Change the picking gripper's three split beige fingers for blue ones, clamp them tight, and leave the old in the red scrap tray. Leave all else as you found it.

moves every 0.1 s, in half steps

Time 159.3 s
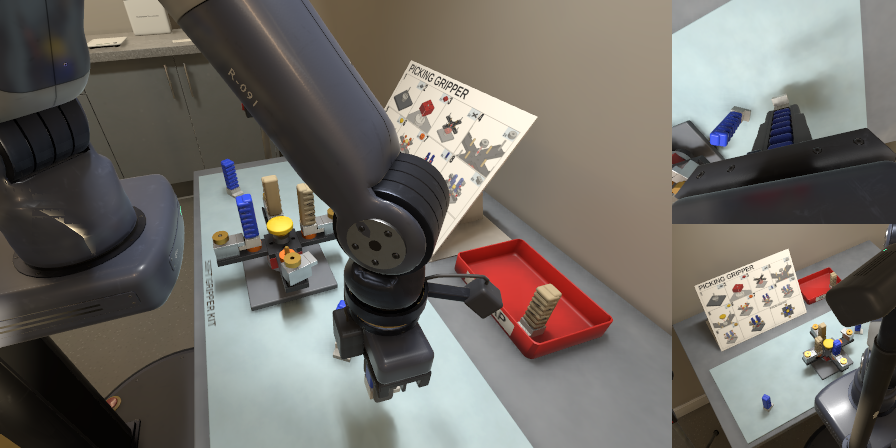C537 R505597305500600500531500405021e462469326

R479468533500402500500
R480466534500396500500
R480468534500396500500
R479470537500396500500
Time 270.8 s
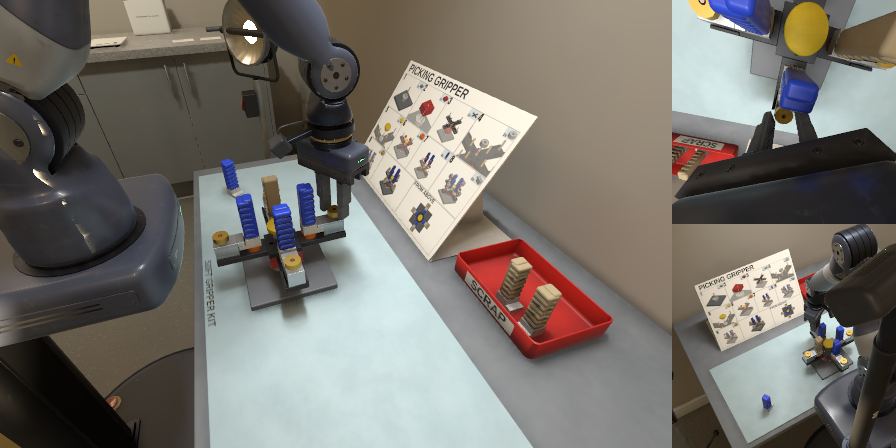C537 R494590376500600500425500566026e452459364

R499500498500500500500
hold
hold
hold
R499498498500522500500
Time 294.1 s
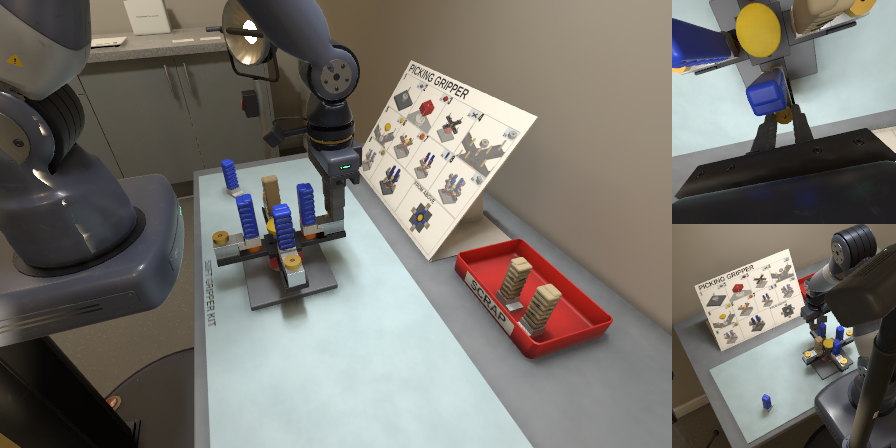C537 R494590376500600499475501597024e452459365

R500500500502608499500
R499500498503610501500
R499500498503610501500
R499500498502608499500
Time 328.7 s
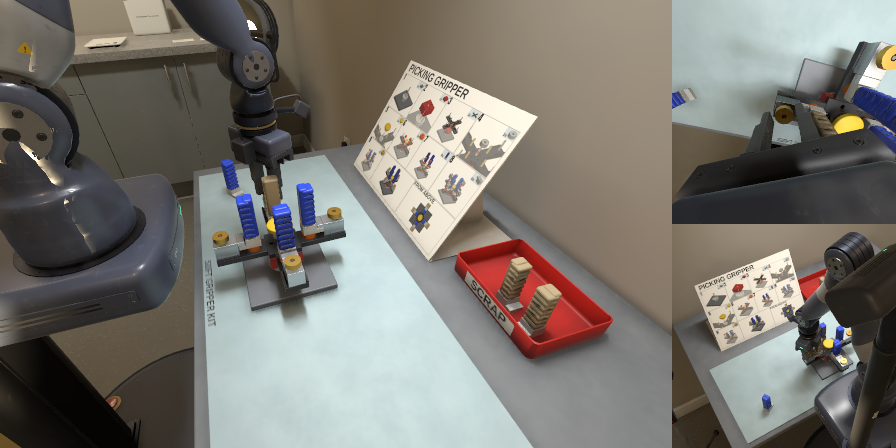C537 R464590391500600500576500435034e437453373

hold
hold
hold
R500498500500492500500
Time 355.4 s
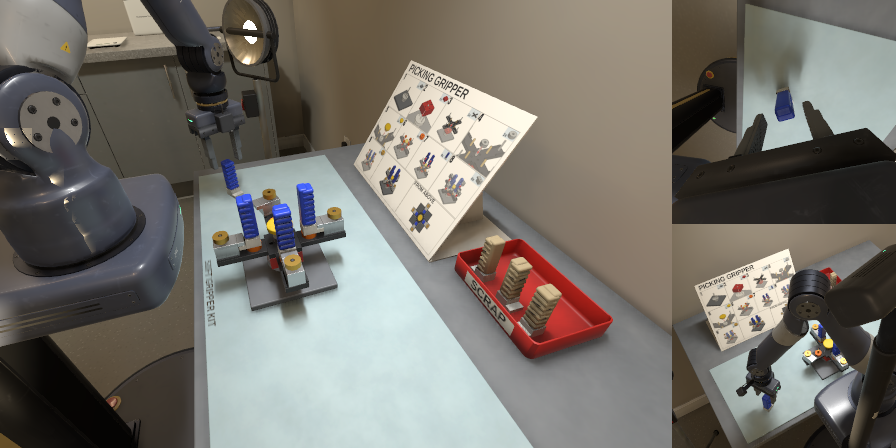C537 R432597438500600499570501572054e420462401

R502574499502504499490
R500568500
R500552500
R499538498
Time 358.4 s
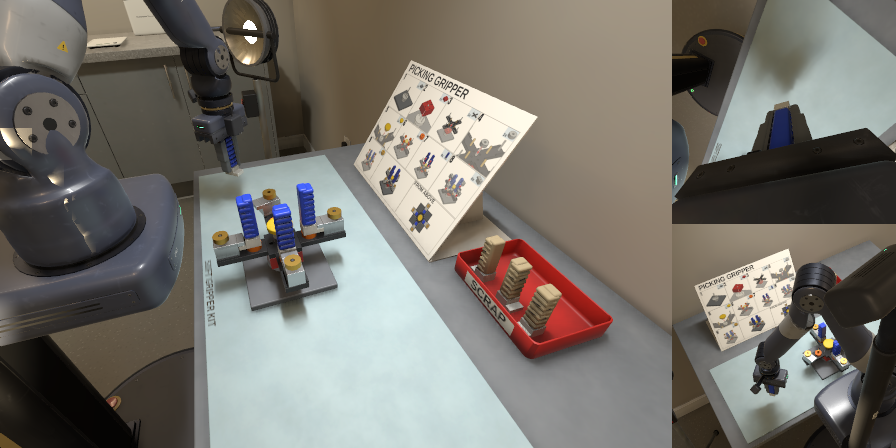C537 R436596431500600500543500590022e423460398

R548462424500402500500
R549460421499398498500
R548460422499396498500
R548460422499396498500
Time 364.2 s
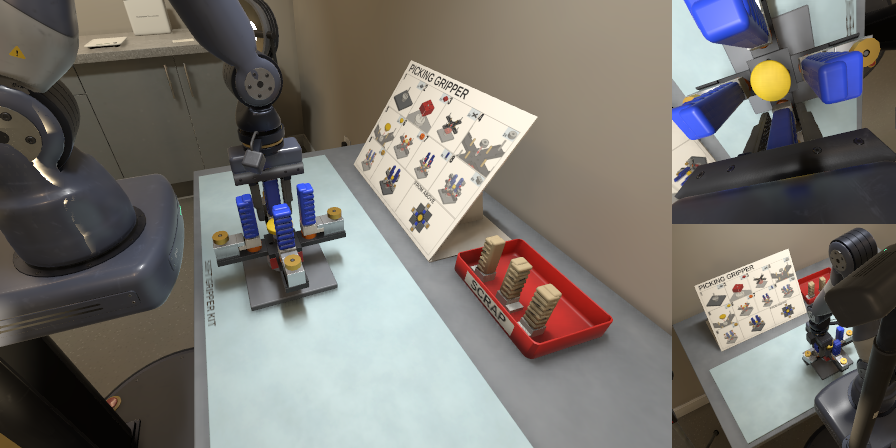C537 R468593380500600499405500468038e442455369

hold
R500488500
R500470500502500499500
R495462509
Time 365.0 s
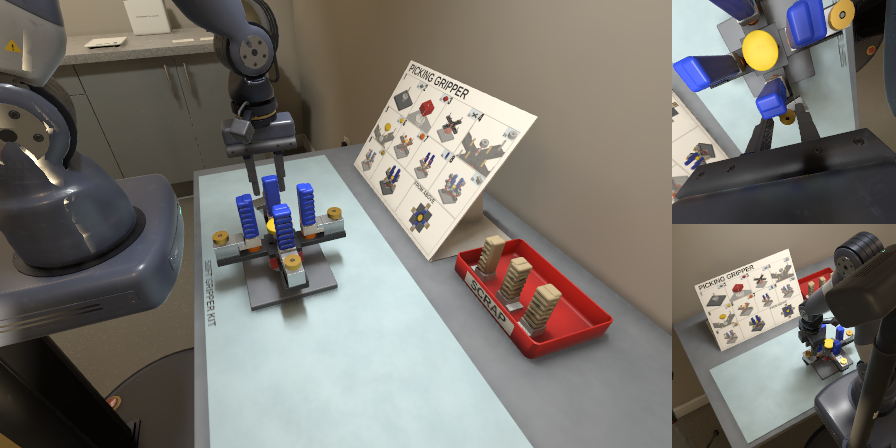C537 R465585389501600500402500479034e433451368

R492502523501574502500
R496502510501592502500
R499502503502600499500
R499502498502598499500
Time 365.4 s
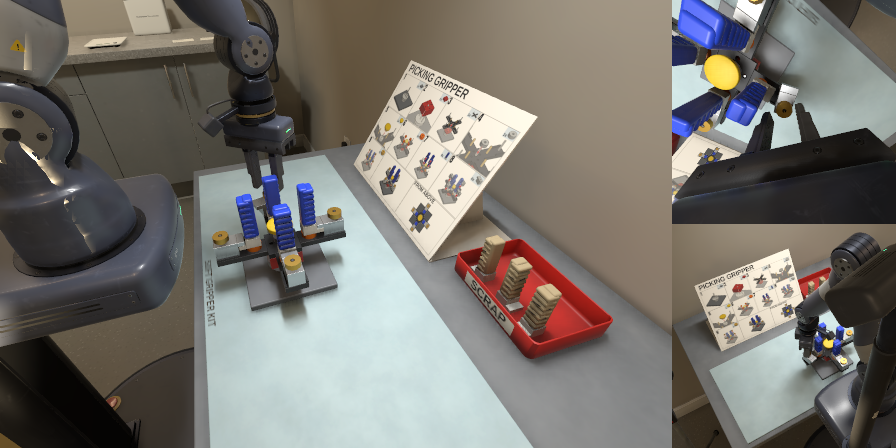C537 R464586391500600500411500546034e433451370

R499504498501596502500
R499510498501580502500
R500520500500550500500
R499528498500520500500
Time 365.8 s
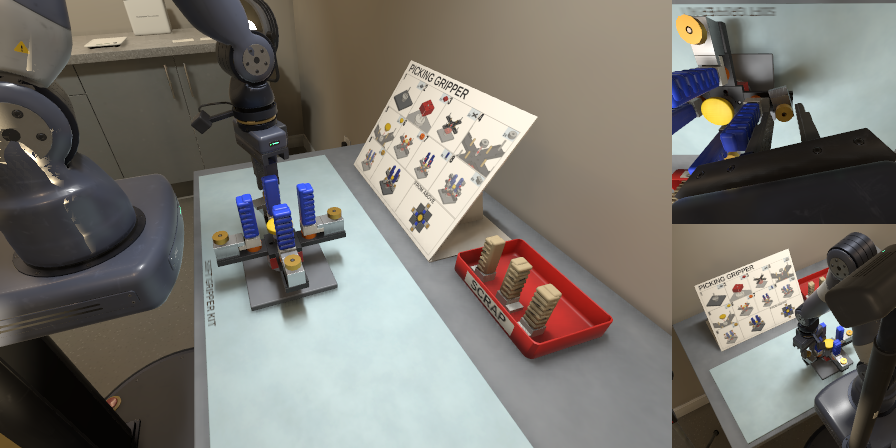C537 R464589392500600500444500583034e435452372

R499530498500506500500
R499522498
R500510500
hold
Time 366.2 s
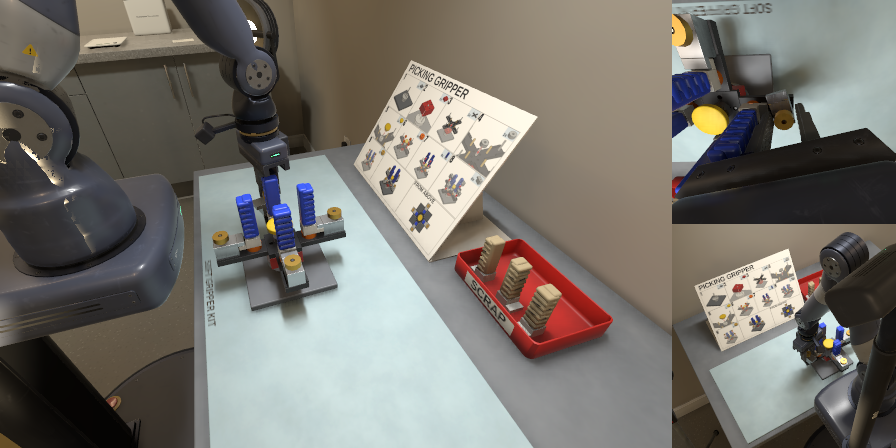C537 R464593392500600500445500583034e440455375

hold
R499500498502500499466
hold
R499498498500500500500
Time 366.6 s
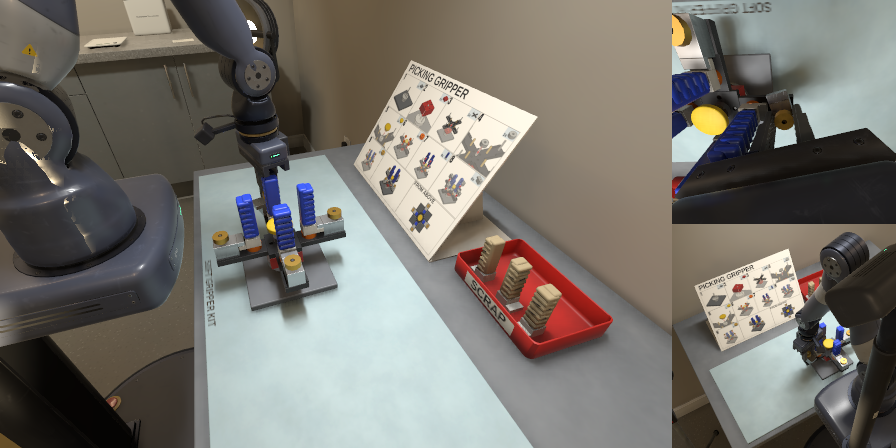C537 R464593392500600500445500583026e440455375

hold
hold
R499498498
R499496498
hold
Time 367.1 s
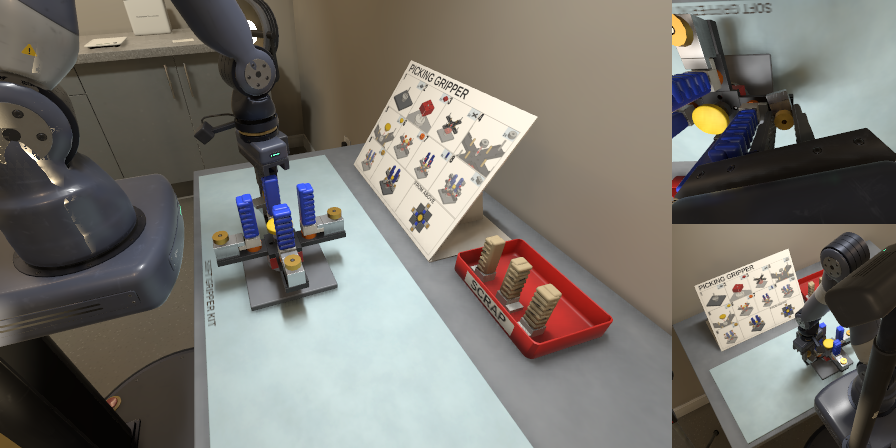C537 R464593392500600500445500583026e439455375

hold
hold
R499488498500486500500
R499478498500468500500
R500478500500440500500
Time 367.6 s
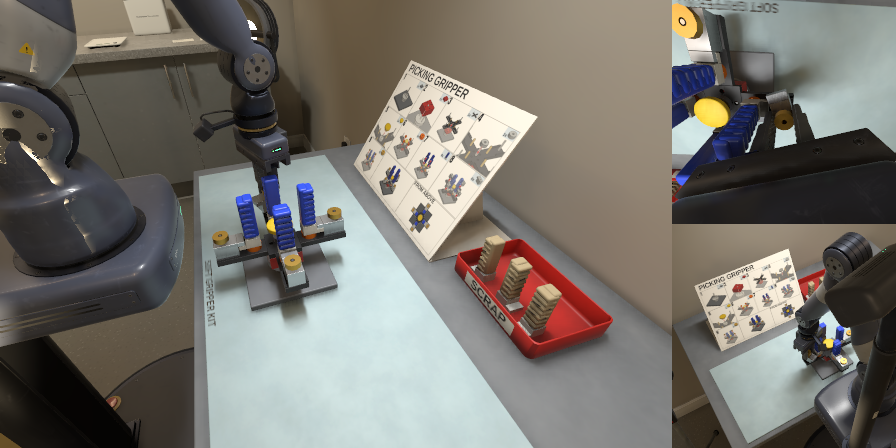C537 R464590391500600500436500576026e437454373

R500484500500416500500
R500490500500404500500
R499496498499402498500
R500498500499402498500
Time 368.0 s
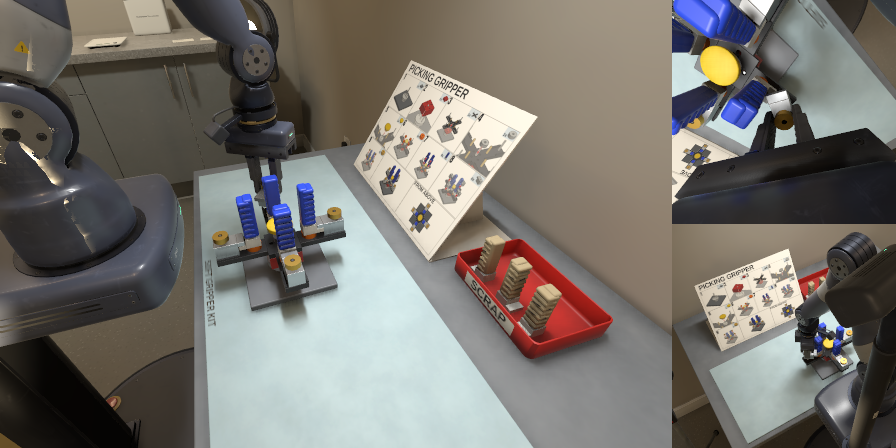C537 R464588392500600500402500519026e435452372

R500500500500408500500
R501506497500438500500
R501512497500468500500
R499518498500486500500
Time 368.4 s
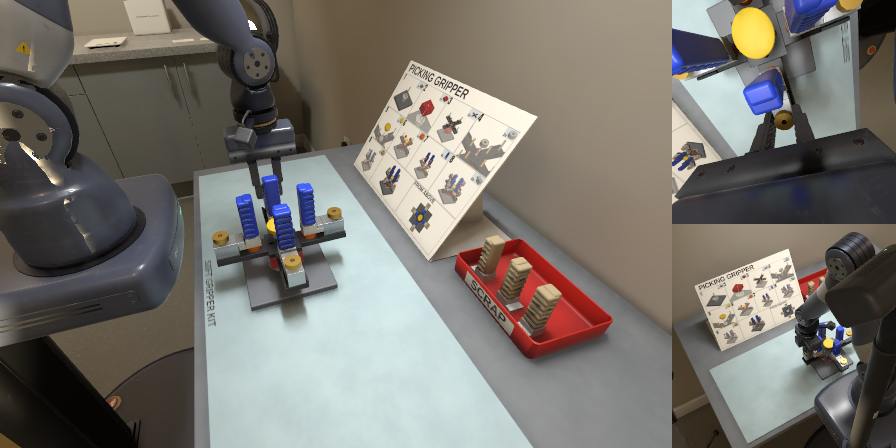C537 R464590392500600500405500470026e437453373

R499520498
R499518498
R499512498
R499506498
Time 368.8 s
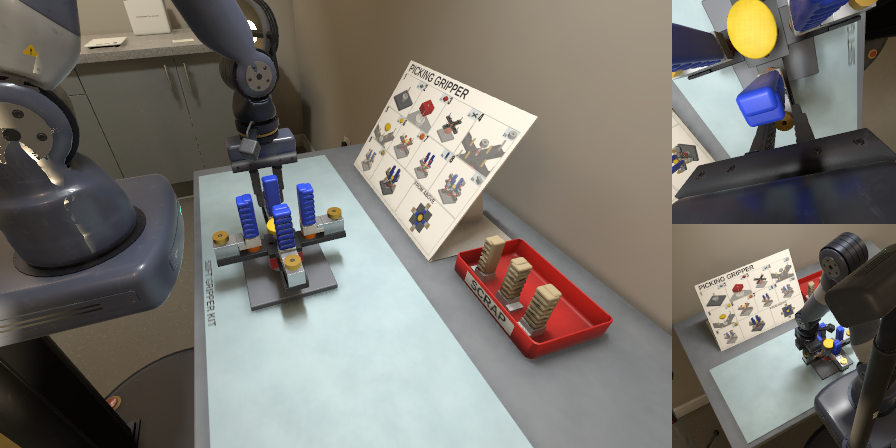C537 R464594392500600500405500468026e440455375

hold
hold
hold
R499500498500498500510
R499500498500498500508
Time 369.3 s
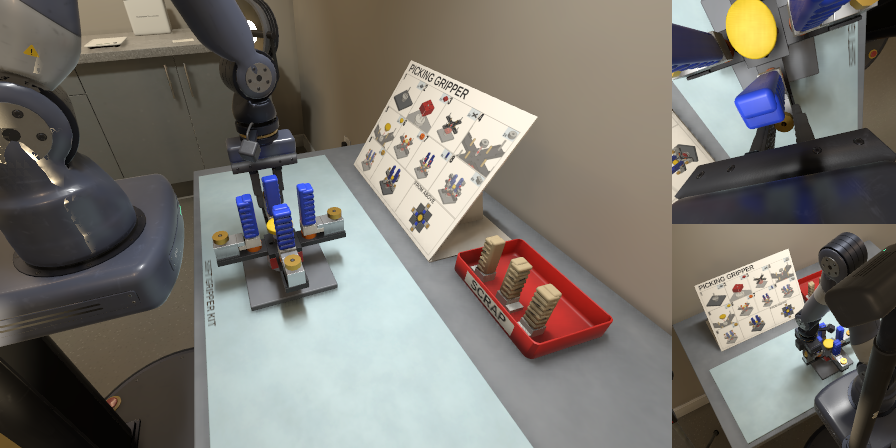C537 R464594391500600500405500468028e441456376

hold
hold
R500490500
R500476500
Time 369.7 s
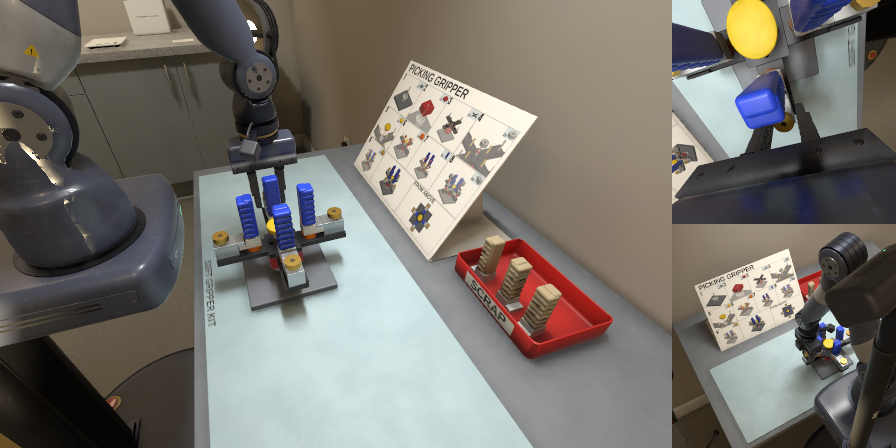C537 R464594392500600500405500468034e440455375

R500472500
hold
hold
hold
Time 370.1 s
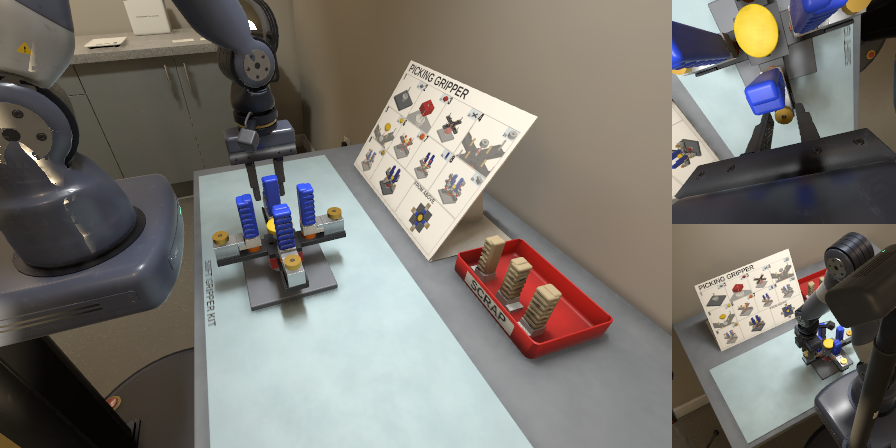C537 R464590392500600500405500468034e437453373

R499498498
R499496498
R499496498
hold
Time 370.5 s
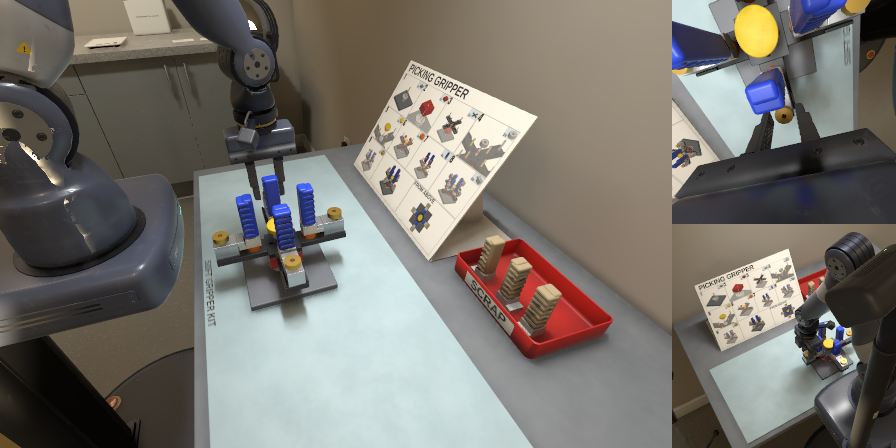C537 R464590392500600500405500468034e436453373

hold
R500500500500500500467
hold
R499498498
hold
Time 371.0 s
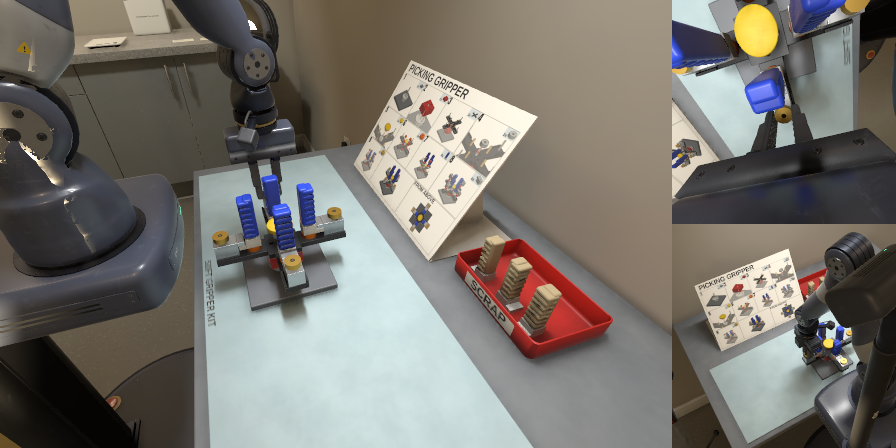C537 R464590392500600500405500468023e436453373

hold
hold
R501498497500508500500
R501498497500546500500
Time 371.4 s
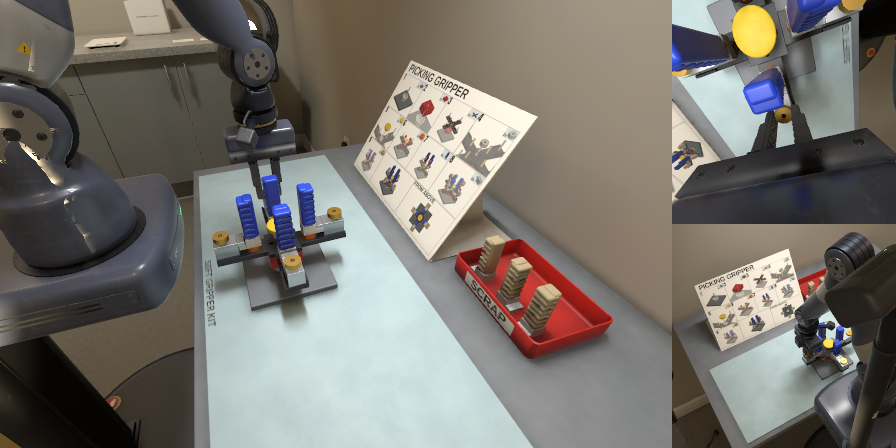C537 R464590392500600500405500470022e436453373

R501498497500588500500
R501498497500608500500
R499498498500612500500
R499498498502612499500
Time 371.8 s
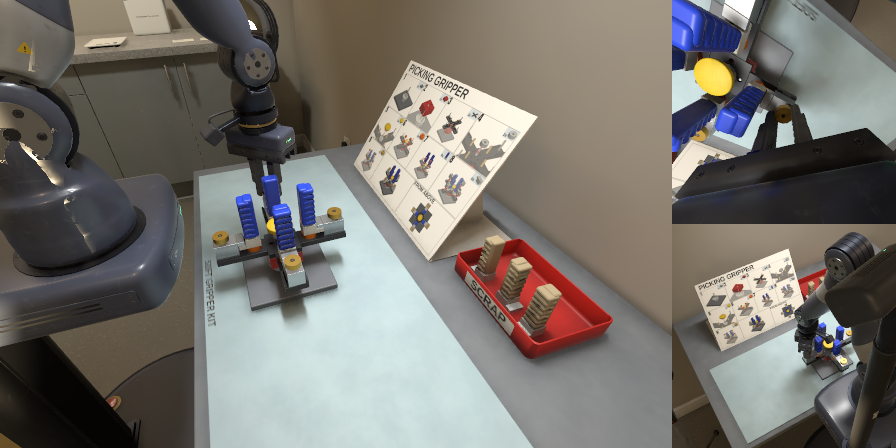C537 R464590392500600500414500551022e436453373

R499498498502610499500
R499498498501610502500
R499498498501610502500
R499498498502612499500
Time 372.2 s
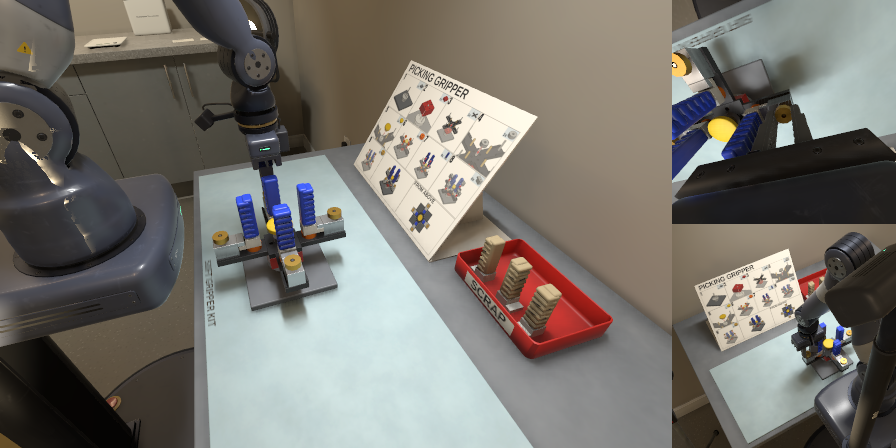C537 R464590392500600500480500598022e436453373

R499498498502610499500
R497498499503610501500
R498498501503612501500
R498498501503610501500
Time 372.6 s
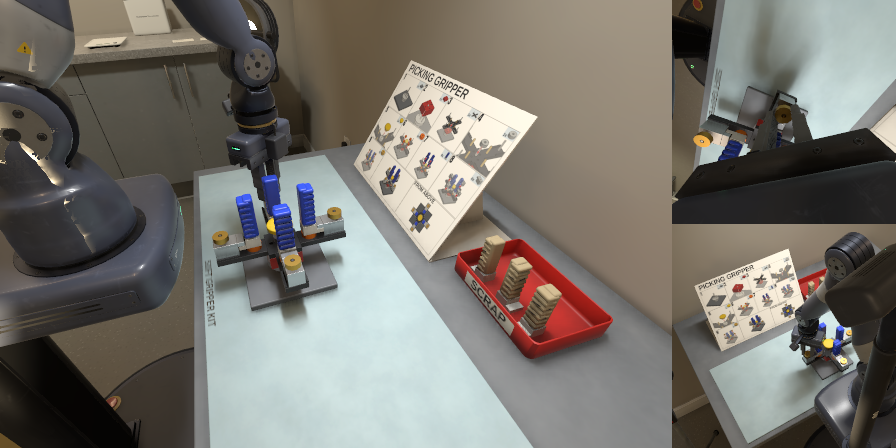C537 R464590391500600500559500581022e436453373

R498498501502612499500
R498498501502610499500
R500498500503612501500
R500498500503612501500
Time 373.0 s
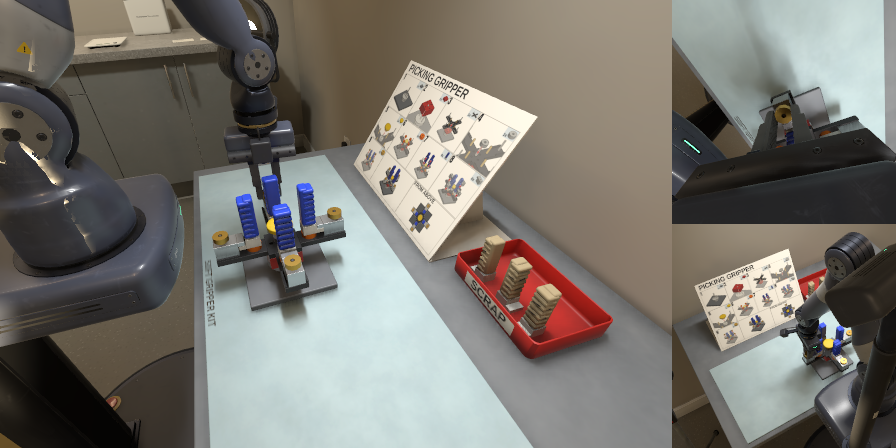C537 R464590391500600500599500511022e437453373

R501498502502610499500
R501498502502612499500
R501498502502604499500
R501498502502564499500
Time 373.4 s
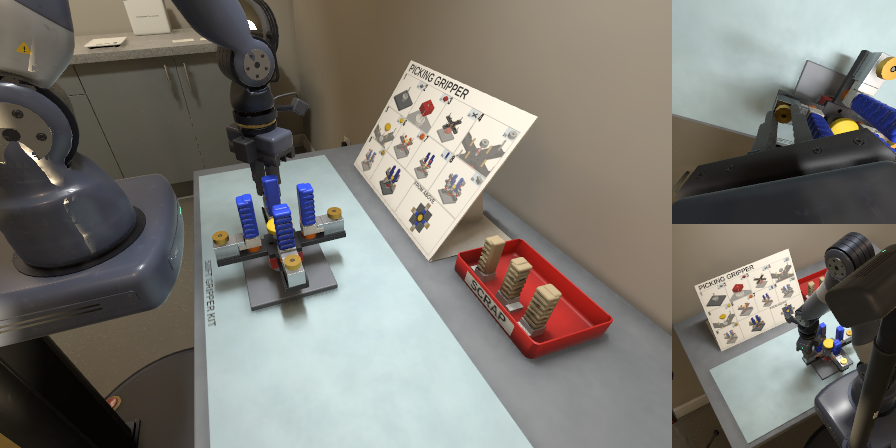C537 R464590391500600500579500438022e436453373

hold
hold
hold
R501498502502500499511
hold
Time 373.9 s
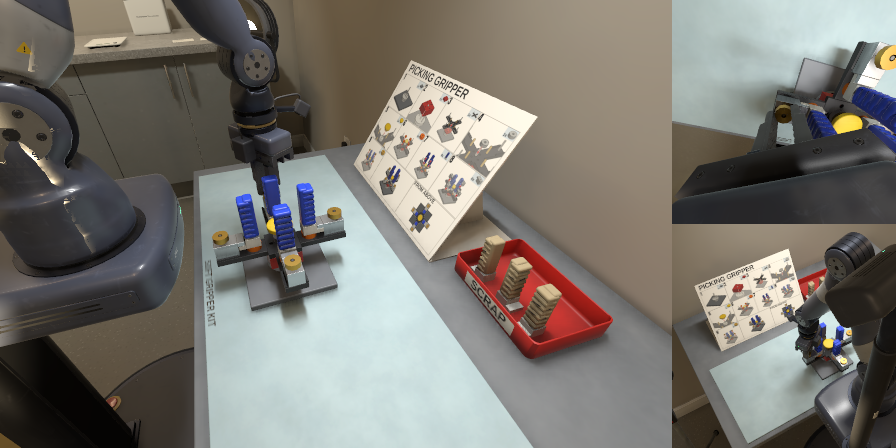C537 R464590391500600500576500435022e436453373

hold
hold
R499500498500474500500
R501500497500432500500
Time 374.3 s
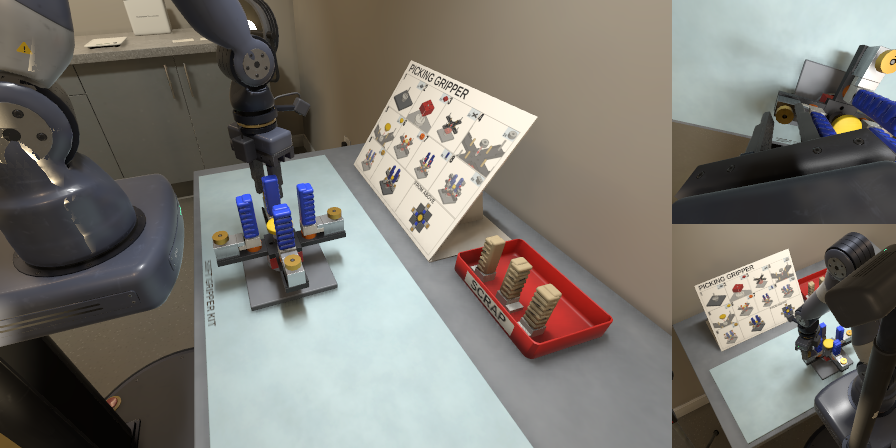C537 R464590392500600500581500441033e436453373

R501500497500402500500
R499500498500392500500
R499498498499392498500
R499498498499392498500
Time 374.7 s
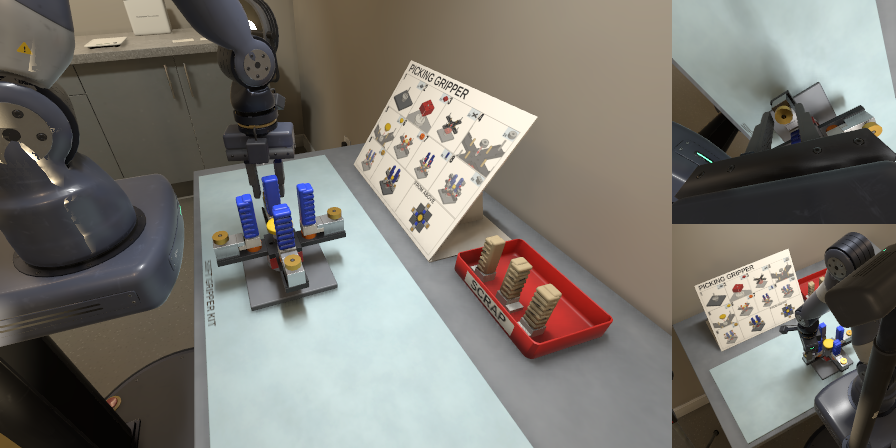C537 R464590392500600500599500514033e436453373

R499500498500390500500
R499500498500390500500
R499500498500390500500
R499498498500392500500
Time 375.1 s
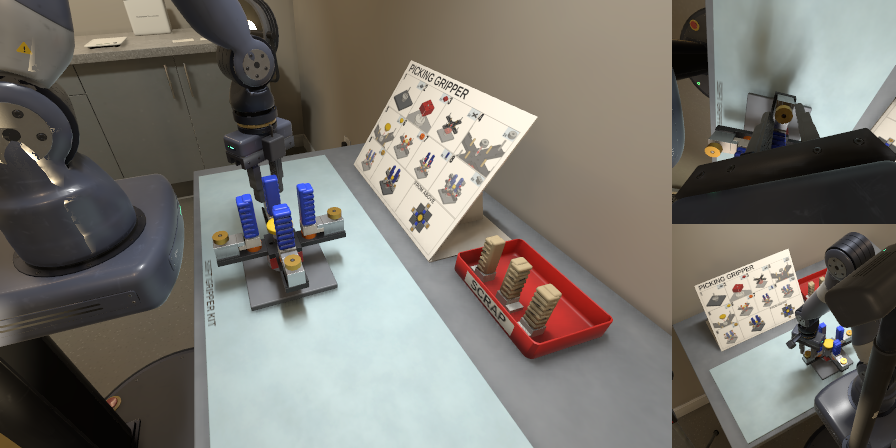C537 R464590392500600500564500576033e436453373

R500498500500392500500
R500500500499392498500
R499500498499392498500
R499500498500392500500
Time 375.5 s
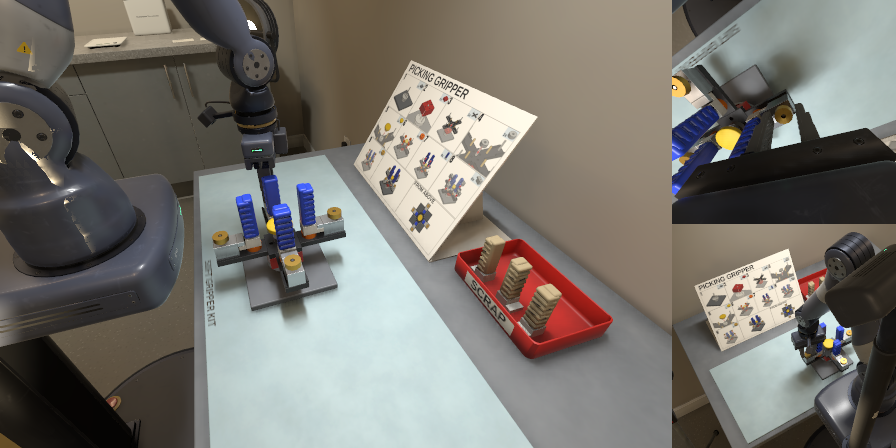C537 R464590392500600500478500598033e436453373

R499498498500392500500
R499498498500392500500
R499500498499392498500
R501500497499392498500
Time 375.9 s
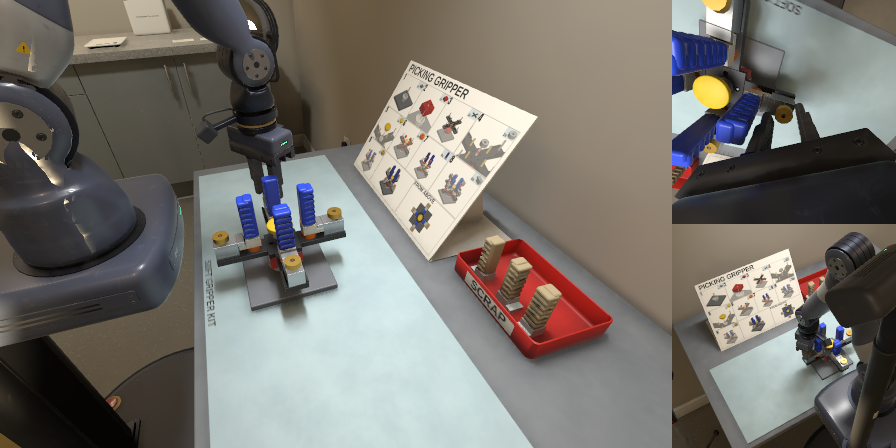C537 R464590392500600500414500551033e436453373

R499500498498390501500
R500500500500392500500
R500500500500390500500
R499498498499390498500
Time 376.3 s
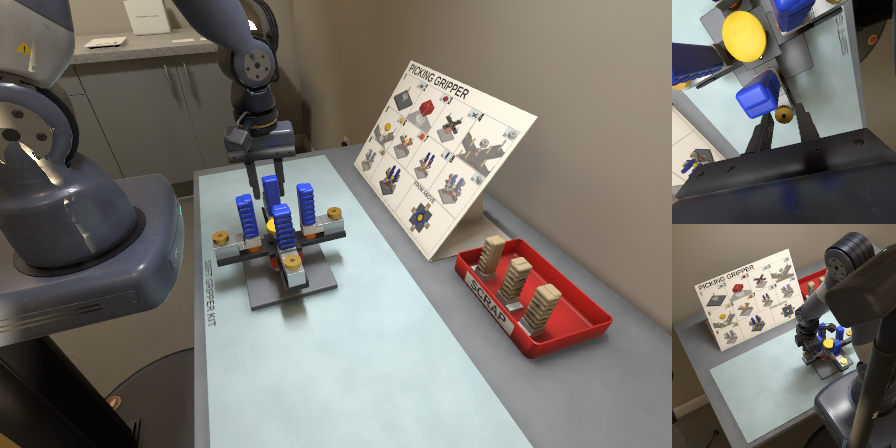C537 R464590392500600500404500471033e437453373

R499498498499390498500
R499498498500392500500
R499500498500392500500
R499500498500392500500
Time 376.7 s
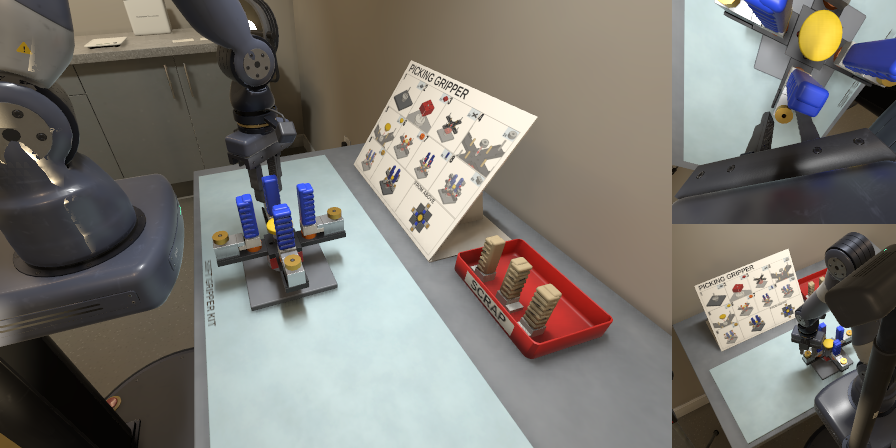C537 R464590392500600500456500410033e436453373

R499500498500392500500
R502500499500390500500
R501500497499416498500
R499498498500460500500
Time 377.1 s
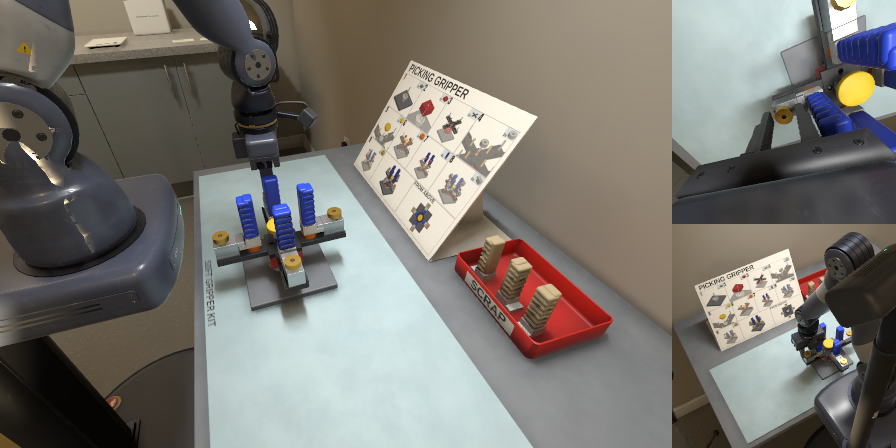C537 R464590392500600500525500403033e437453373

hold
R500500500502500499500
R499500498502500499467
R499498498500500500500
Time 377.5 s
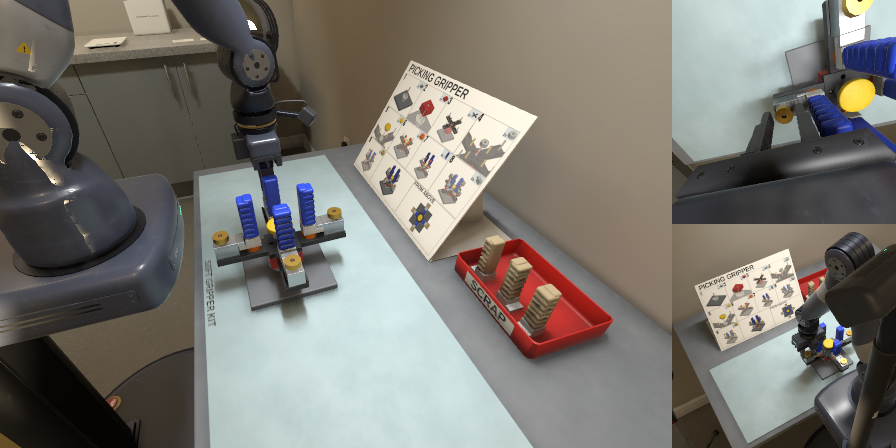C537 R464590392500600500534500406033e436453373

hold
hold
hold
hold
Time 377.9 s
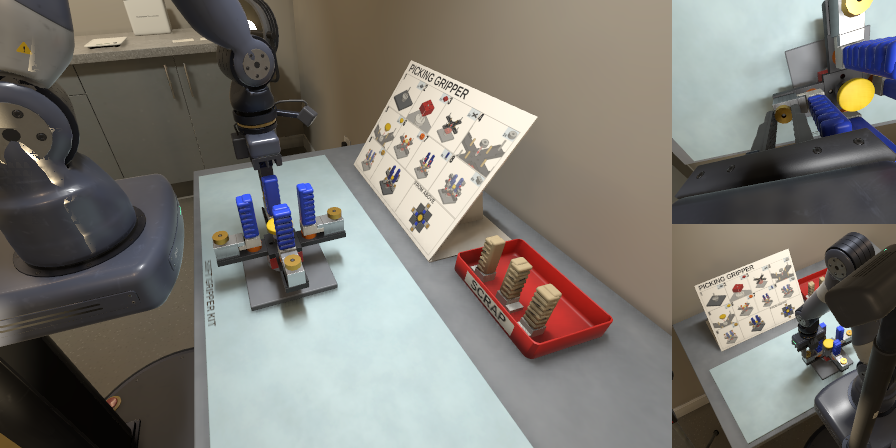C537 R464590392500600500534500406024e436453373

R501500497500526500500
R501500497500568500500
R501500497500598500500
R499500498500608500500
